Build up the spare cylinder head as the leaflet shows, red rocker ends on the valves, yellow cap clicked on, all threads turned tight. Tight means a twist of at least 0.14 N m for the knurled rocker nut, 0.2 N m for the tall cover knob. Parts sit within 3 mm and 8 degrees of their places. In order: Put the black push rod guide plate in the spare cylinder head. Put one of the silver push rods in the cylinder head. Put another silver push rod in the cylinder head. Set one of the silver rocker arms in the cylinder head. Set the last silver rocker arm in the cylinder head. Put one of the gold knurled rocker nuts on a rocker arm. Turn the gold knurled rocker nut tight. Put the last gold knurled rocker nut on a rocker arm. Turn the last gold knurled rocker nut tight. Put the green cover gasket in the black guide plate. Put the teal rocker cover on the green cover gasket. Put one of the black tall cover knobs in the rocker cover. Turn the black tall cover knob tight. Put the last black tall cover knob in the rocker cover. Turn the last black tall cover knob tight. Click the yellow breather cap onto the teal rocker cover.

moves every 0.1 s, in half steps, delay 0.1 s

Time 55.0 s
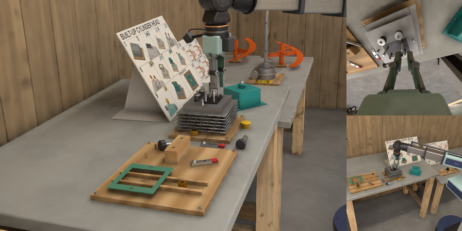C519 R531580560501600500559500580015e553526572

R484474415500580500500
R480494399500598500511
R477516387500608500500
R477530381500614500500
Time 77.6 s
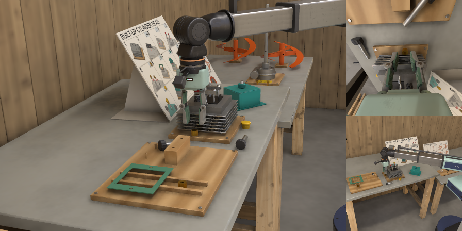C519 R514598537500600500406500534030e535541550

R498520498
R496526498
R498530498
R498530498
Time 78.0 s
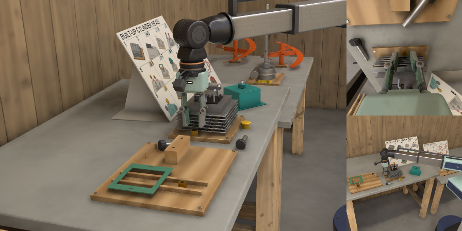C519 R513601537500600500406500534030e534544550

R500526500
R500520500
hold
hold
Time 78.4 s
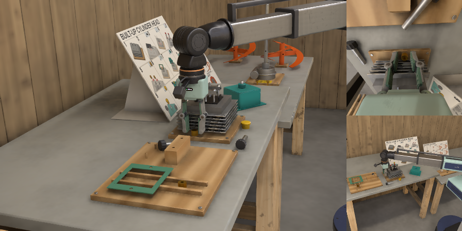C519 R513605537500600500406500534030e534547550

hold
R500500500500500500470
hold
hold
hold
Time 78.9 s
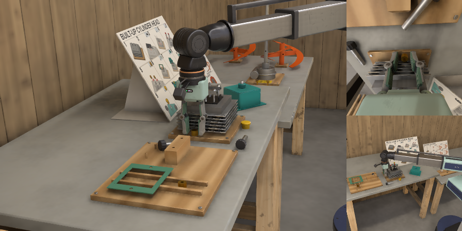C519 R513606537500600500406500534023e534548550

hold
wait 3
R498496498
R496490496
R494478496
